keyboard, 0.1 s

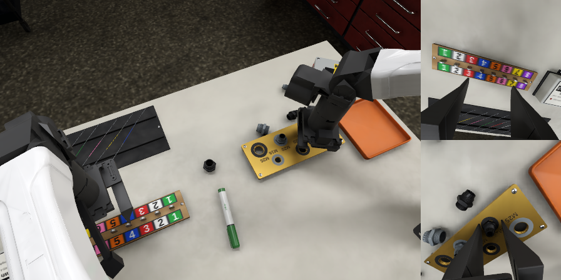R 238 580 345, 0 100 0, 99 0 -13, 36. L -205 497 80, -5 100 -2, -88 -5 -47, 75. Camera 612, -2 88 47, 100 3 0

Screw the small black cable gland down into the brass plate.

R> x2
